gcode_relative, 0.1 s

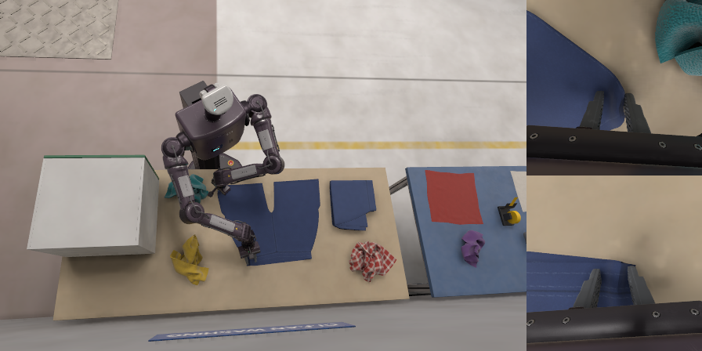R 669 -148 838, 55 -15 -82, -27 -96 0, 35. L 230 -76 834, 0 0 -100, -97 -24 0, 27. Base. Camera 719 -334 2686, -22 27 -94, 55 83 10

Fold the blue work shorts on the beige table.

T1 G91 G1 X-0.2 Y-0.4 Z0.0 A0.1 B-0.1 C0.0 S25.5
T2 G91 G1 X0.0 Y0.0 Z0.0 A0.0 B0.0 C0.0 S26.2
